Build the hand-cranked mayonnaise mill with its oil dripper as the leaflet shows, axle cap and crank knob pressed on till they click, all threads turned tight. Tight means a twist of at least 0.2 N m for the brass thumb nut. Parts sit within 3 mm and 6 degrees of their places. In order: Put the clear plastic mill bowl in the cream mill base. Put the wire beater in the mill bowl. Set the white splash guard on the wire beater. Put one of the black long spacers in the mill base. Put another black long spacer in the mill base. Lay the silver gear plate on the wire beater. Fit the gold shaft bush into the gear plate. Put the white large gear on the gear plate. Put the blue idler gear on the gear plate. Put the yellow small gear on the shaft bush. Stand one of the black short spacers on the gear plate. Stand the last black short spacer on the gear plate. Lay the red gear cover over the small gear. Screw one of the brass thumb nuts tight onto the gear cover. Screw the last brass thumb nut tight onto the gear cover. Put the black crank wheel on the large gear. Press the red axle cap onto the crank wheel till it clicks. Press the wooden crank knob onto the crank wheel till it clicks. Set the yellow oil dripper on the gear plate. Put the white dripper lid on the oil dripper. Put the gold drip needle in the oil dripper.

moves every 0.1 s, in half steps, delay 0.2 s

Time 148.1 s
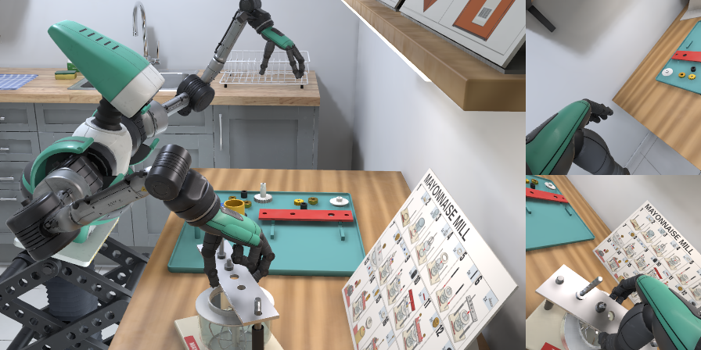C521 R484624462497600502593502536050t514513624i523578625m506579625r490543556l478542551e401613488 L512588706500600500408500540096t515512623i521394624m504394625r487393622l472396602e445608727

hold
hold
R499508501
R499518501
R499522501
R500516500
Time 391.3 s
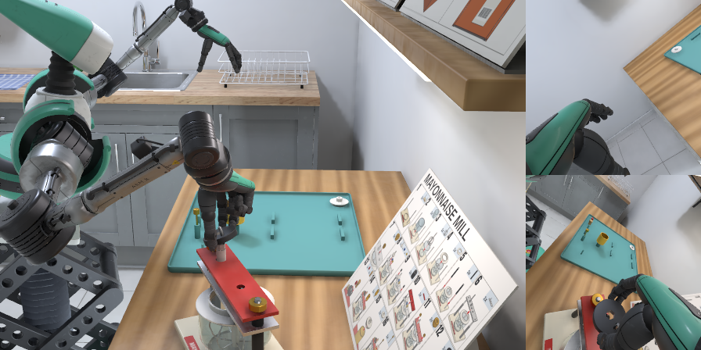C521 R478612477501600501530499595052t515512625i524579626m507579625r490543556l478542551e405605470 L464588723500600500400500506096t515512623i521394624m504394625r487393622l472396602e377594720

R501500501492500512500
R501500501492502512500
R501500501494502511500
R500500500495500507500
hold
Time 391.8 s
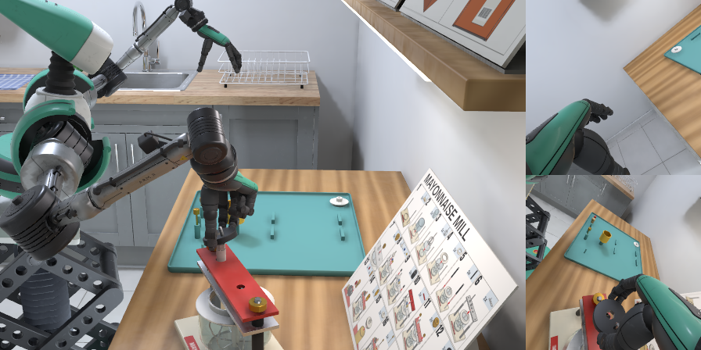C521 R478612477494600496530505595052t515512625i524579626m507579625r490543556l478542551e407603470 L464588723500600500400500506096t515512623i521394624m504394625r487393622l472396602e377594720

hold
hold
R500504500500500503500
R500510500500500506500
R500510500
R500508500
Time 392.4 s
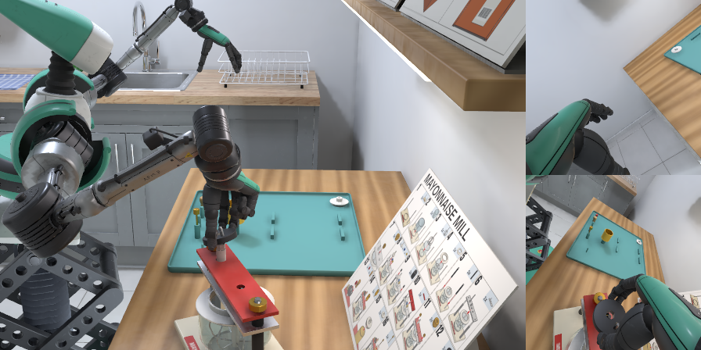C521 R478612476491599494530508595052t515512625i524579626m507579625r490543556l478542551e408602470 L464588723500600500400500506096t515512623i521394624m504394625r487393622l472396602e377594720

hold
R500502500
R503502500500494500500
R501502501500486500500
R499502501500484500500
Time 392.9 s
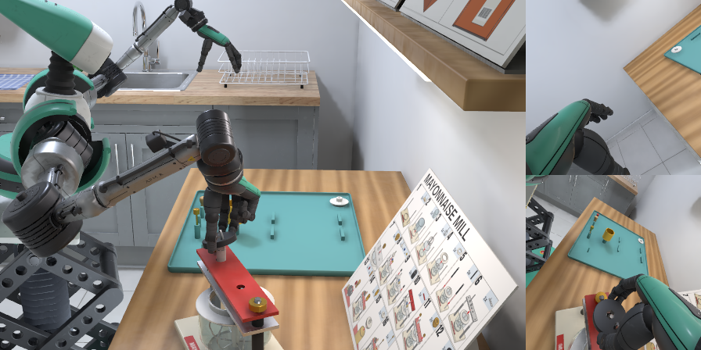C521 R478614477489599494530509595052t515512624i524579626m507579625r490543556l478542551e408602470 L464588723500600500400500506096t515512623i521394624m504394625r487393622l472396602e377594720

R497500503500488500500
R497500500500500500500
R496500498500510500500
R497498497500518500500
R500498497500522500500
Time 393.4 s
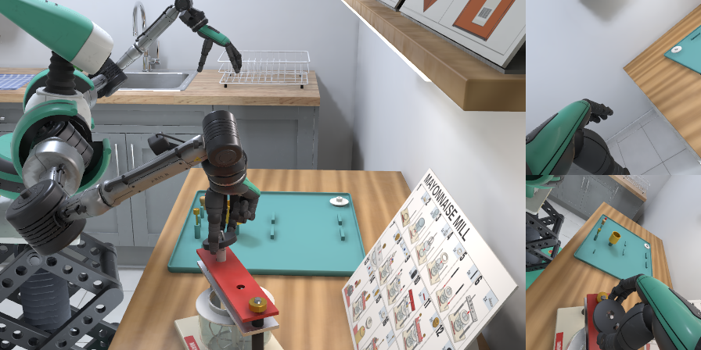C521 R478614477489599493521509597052t515512624i524579626m507578625r490543556l478542551e410601470 L464588723500600500400500506096t515512623i521394624m504394625r487393622l472396602e377594720

R502500496500522500500
R501500499500518500500
R503500500500506500500
R501500501500496500500
R501500501500488500500
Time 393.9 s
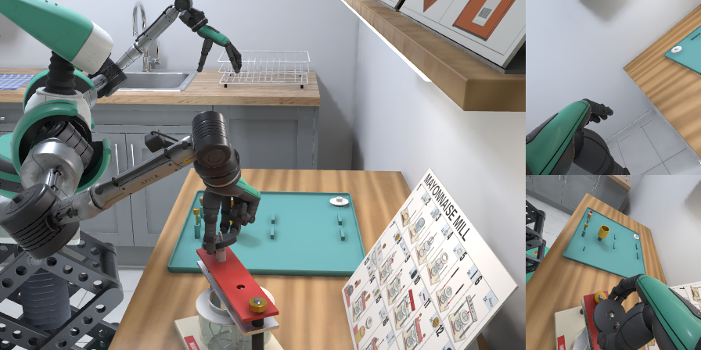C521 R478614476488599495537509592052t515512624i524579626m507579625r490543556l478542551e407603470 L464588723500600500400500506096t515512623i521394624m504394625r487393622l472396602e377594720

R499500501500484500500
R497502500
R497506500
R499508501
R500510500
